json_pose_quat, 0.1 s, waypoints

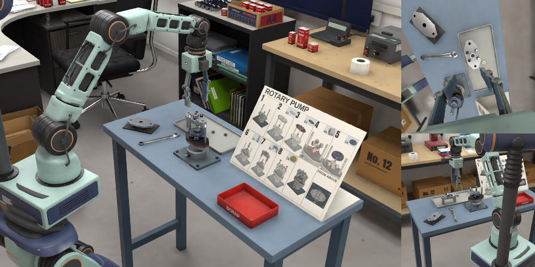R 583 -120 170, 1 0 -100, 97 -25 1, 69. Base. Camera -782 -1147 981, 70 52 -49, 60 -80 2
{"arm": {"position": [0.583, -0.120, 0.170], "rotation": [0.002, 0.791, 0.612, 0.006], "gripper": 0.069}, "base": [0.000, 0.000, 0.000]}

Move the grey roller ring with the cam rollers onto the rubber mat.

{"arm": {"position": [0.520, -0.167, 0.205], "rotation": [0.000, 0.791, 0.611, 0.003]}, "base": [0.000, 0.001, 0.000]}
